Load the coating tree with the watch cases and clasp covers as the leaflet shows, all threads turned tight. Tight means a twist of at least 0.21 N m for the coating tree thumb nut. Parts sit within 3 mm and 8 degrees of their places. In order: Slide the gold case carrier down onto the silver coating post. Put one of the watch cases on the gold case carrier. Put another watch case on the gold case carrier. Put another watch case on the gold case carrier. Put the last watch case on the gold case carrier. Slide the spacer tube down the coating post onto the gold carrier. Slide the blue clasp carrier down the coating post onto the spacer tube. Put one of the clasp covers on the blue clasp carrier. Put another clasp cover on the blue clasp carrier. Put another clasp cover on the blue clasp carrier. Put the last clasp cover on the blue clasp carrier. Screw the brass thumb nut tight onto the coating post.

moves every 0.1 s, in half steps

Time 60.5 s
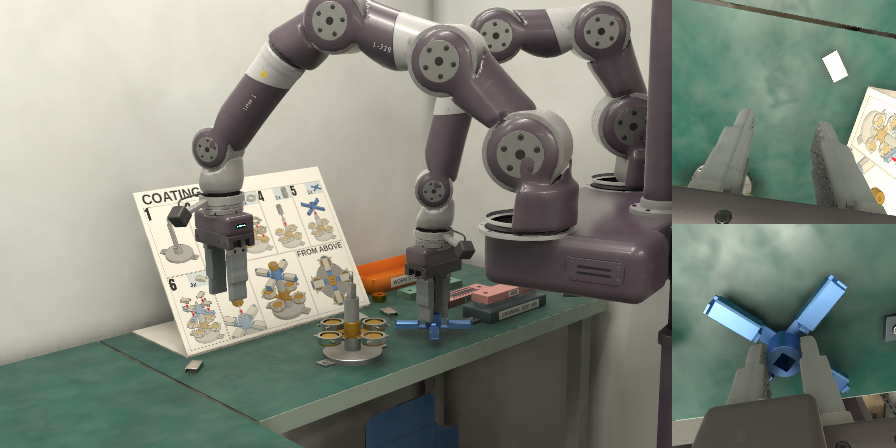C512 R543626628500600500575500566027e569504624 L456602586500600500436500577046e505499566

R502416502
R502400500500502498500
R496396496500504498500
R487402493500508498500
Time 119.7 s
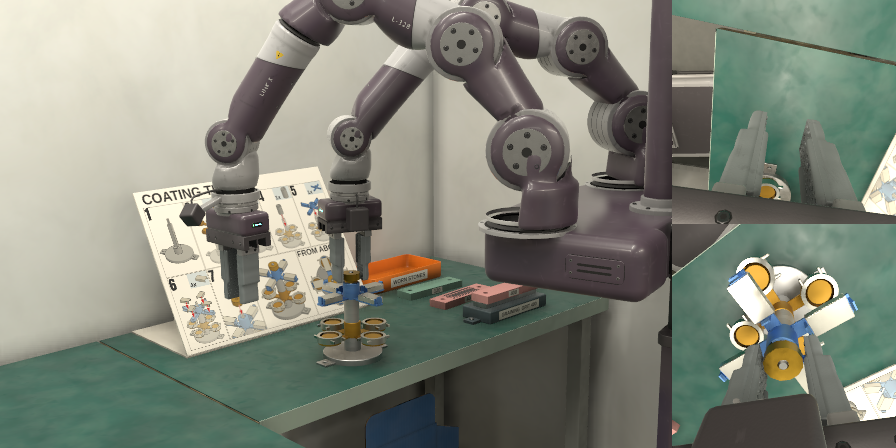C512 R506603603500600500406500465027e558499610 L464598566500600500434500575028e509489555

hold
R500498500500500500500
hold
hold
R500498500500546500500
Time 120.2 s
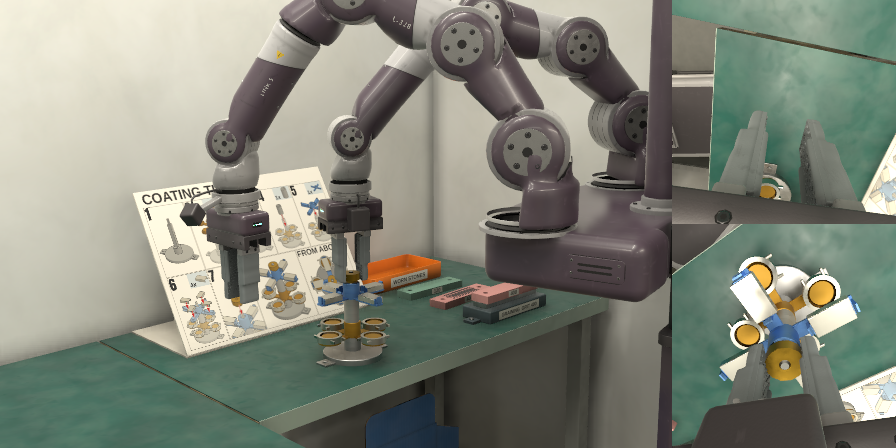C512 R506603603500600500405500469027e558499610 L464598566500600500434500575028e509489555

R500498500500594500500
R502498502500610500500
R502498502498610502500
R502498500498610502500
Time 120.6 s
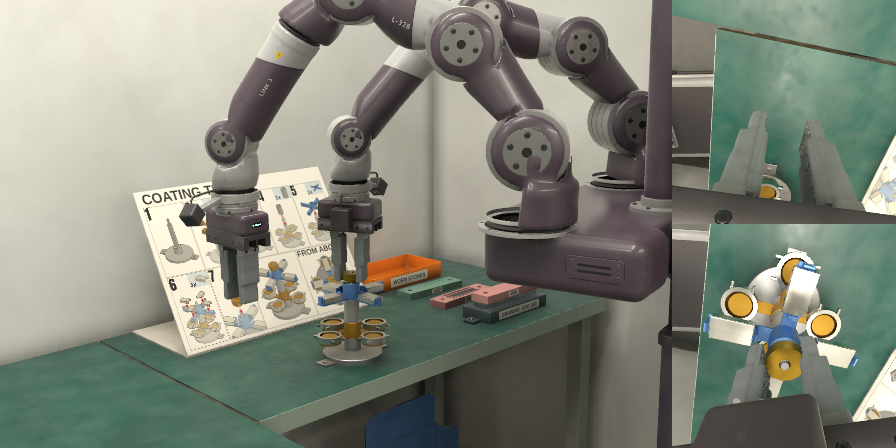C512 R506603603500600500413500549027e558499609 L463598566500600500434500575028e509489555

R502498500498610500500
R502498500498608500500
R502498500498608500500
R502498500498608502500
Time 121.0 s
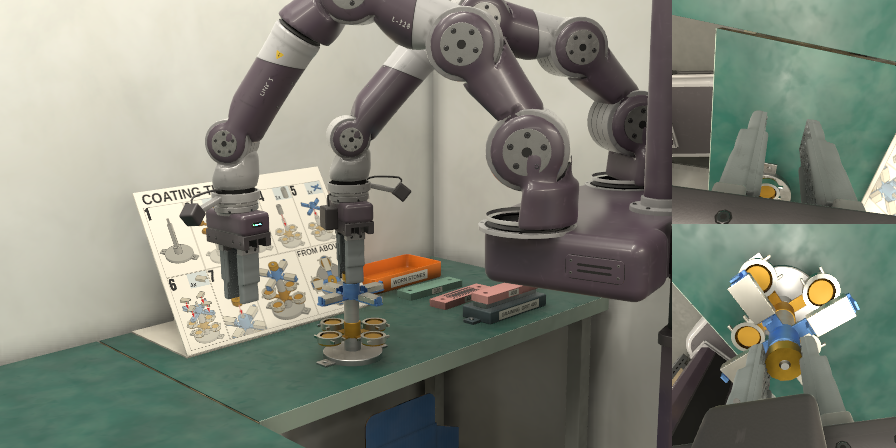C512 R506603603501600501478499597027e558499609 L464598566500600500434500575028e509489555

R502498500498608502500
R502498500498608502500
R502498500498608502500
R502498500498608502500
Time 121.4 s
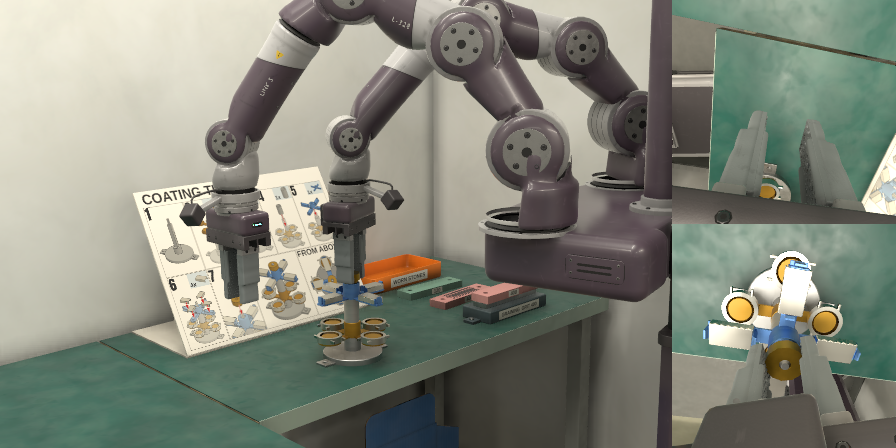C512 R506603603501600501557499582027e558499609 L464598566500600500434500575028e509489555

R502498500498610502500
R502498498498608502500
R502498498498608502500
R502498498498608504500
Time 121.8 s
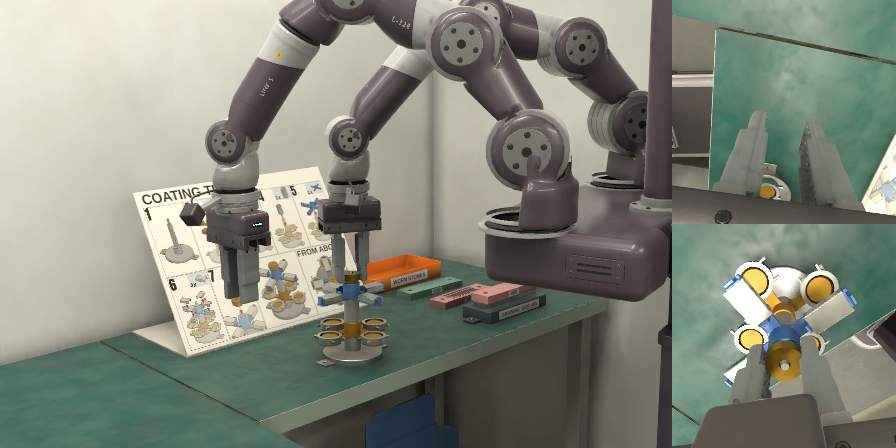C512 R506603603502600500599498513027e558499609 L464598566500600500434500575028e509489555

R502498498498610504500
R502498498498610502500
R502498498498610502500
R502498498498608502500
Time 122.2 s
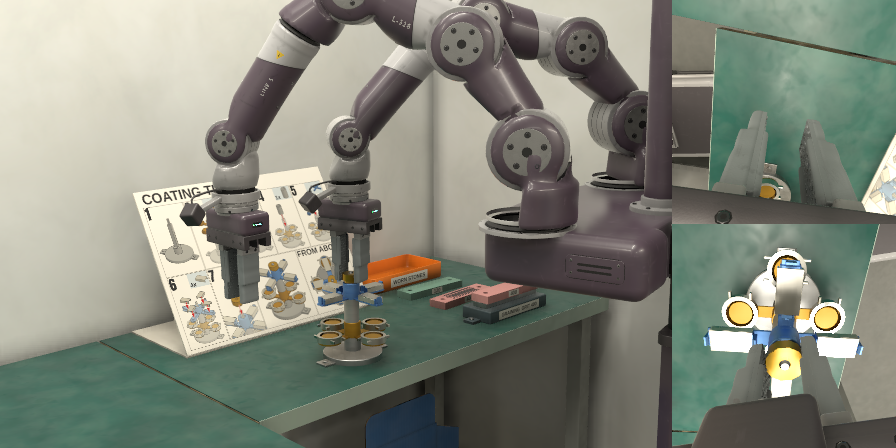C512 R506603603501600500576499435027e558499610 L464598566500600500434500575028e509489555

R500498498500602502500
R500498498500576502500
R500498498500546502510
R500498500500520502500
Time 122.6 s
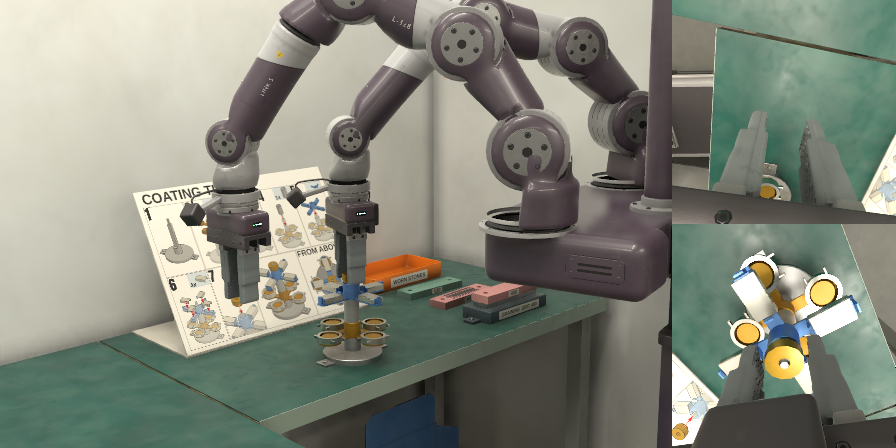C512 R506603603501600500536500407037e558499610 L464598566500600500434500575028e509489555

R502500500500506502500
hold
hold
hold
hold
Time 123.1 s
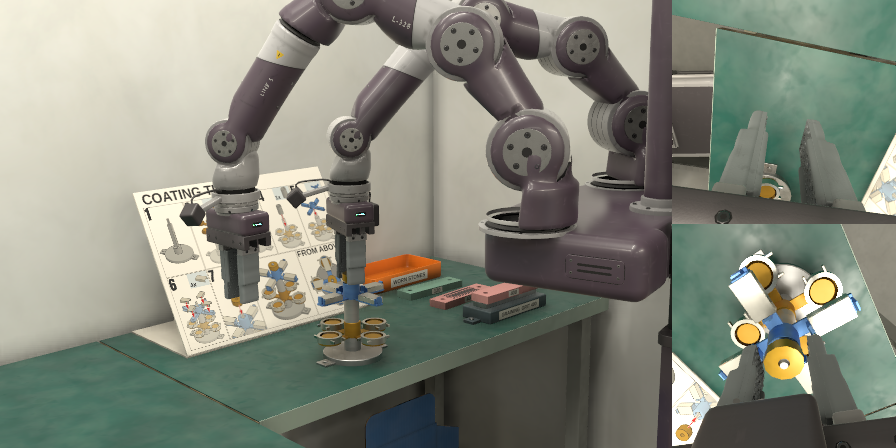C512 R506603603500600500535500406037e558499610 L464598566500600500434500575028e509489555

R502498500500452500500
R504498500500406500500
R504498502500392500500
R502498502502392500500
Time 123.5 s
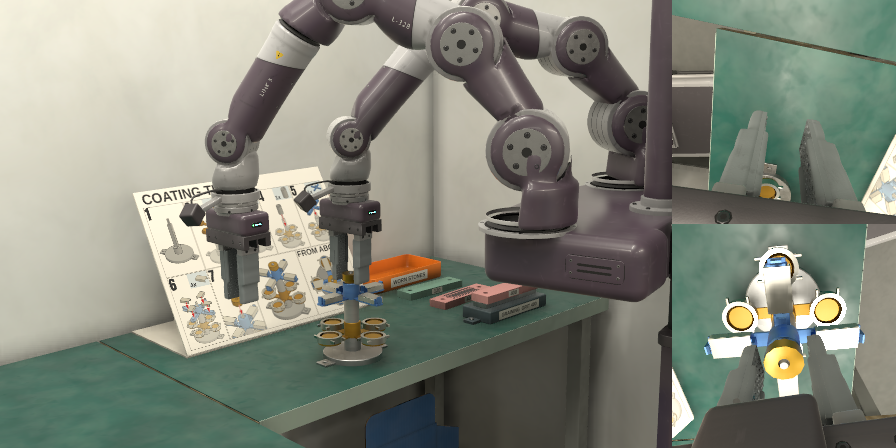C512 R506603603500600500579499439037e558499610 L464598566500600500434500575028e509489555

R502498500502392500500
R502498500500392500500
R502498500500390500500
R504498502500390500500
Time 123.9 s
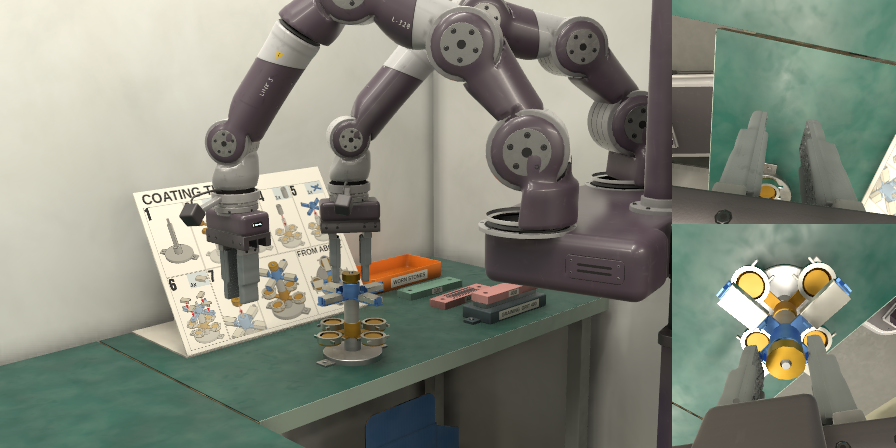C512 R506603603500600500598500518037e558499609 L464598566500600500434500575028e509489555

R504498502500392500500
R502498500500392500500
R502498500502392500500
R502498500502392500500
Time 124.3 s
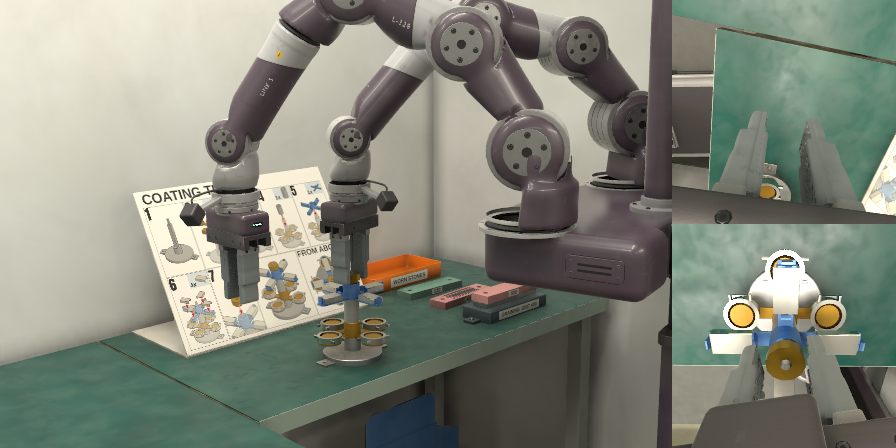C512 R506603603500600500553500585037e558499609 L464598566500600500434500575028e509489555

R502498500500392500500
R502498500500392500500
R504498502502392500500
R504498502502392500500
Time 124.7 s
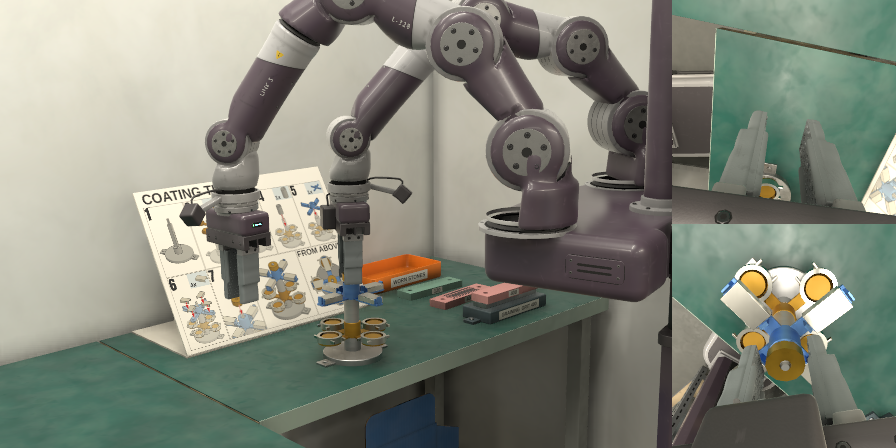C512 R506603603500600500473500596037e558499609 L464598566500600500434500575028e509489555

R502498500500392500500
R502498500500390500500
R502498500502392500500
R504498500502392500500
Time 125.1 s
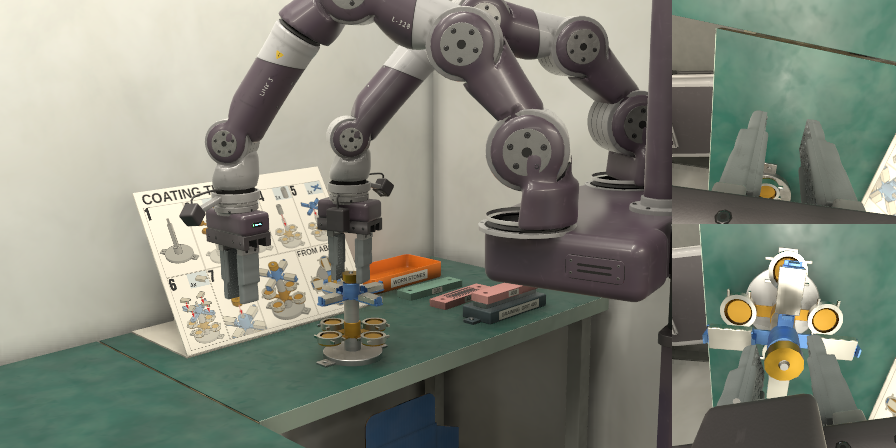C512 R506603603500600500410500544037e558499609 L464598566500600500434500575028e509489555

R504498500500392500500
R502498502500396500500
R502498502500424502500
R502498500500456502463
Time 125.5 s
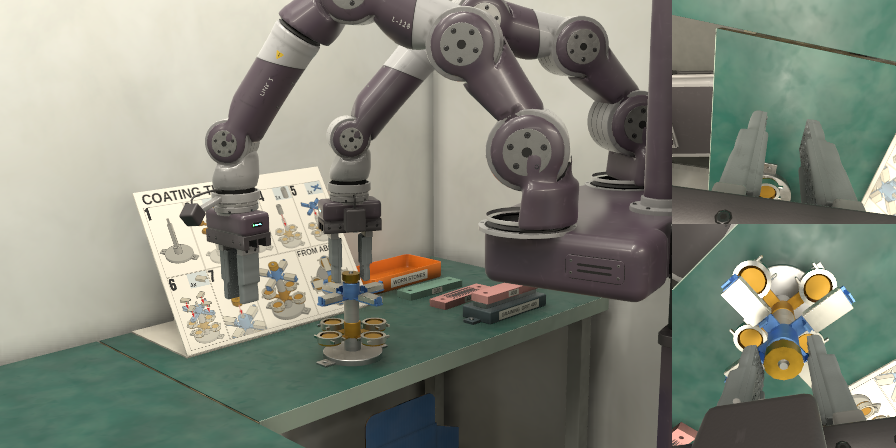C512 R506603603500600500404500473037e558499610 L464598566500600500434500575028e509489555

R502498500500480500500
hold
hold
hold
hold
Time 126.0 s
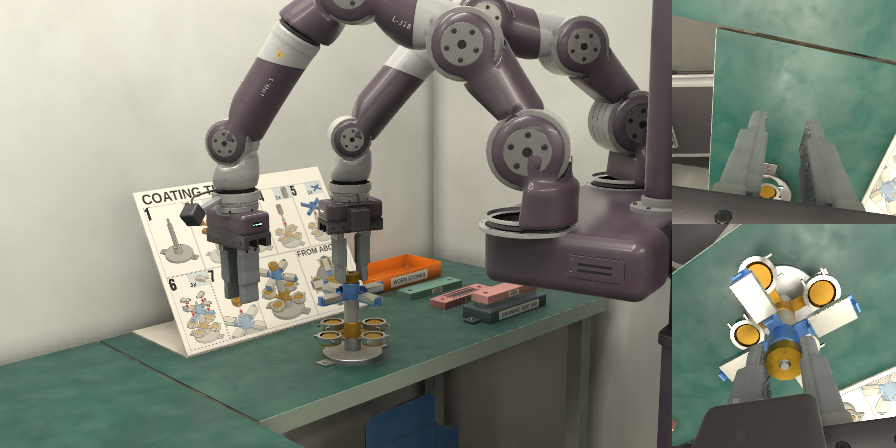C512 R506603603500600500407500464027e558499610 L464598566500600500434500575028e509489555

R502498500500546500500
R502498500500590500500
R502498500500604500500
R502498500498606500500
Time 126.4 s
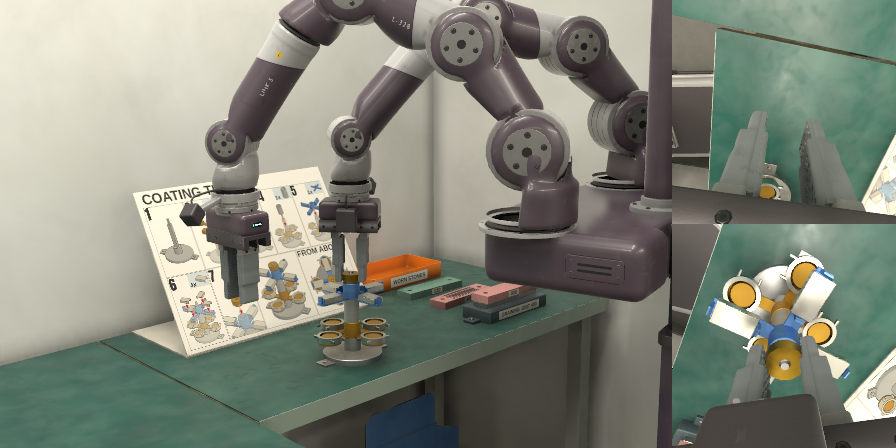C512 R506603603500600500404500527027e558499609 L464598566500600500434500575028e509489555

R502498500498604502500
R502498500498604502500
R502498500498604502500
R502498500498604502500
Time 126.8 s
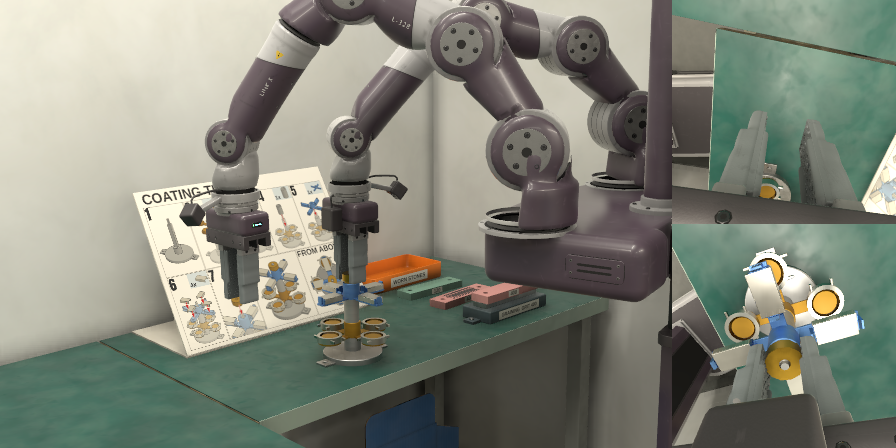C512 R506603603500600501453500588027e558499609 L464598566500600500434500575028e509489555

R502498500498604502500
R502498500498604502500
R502498500498606502500
R502498500498606502500
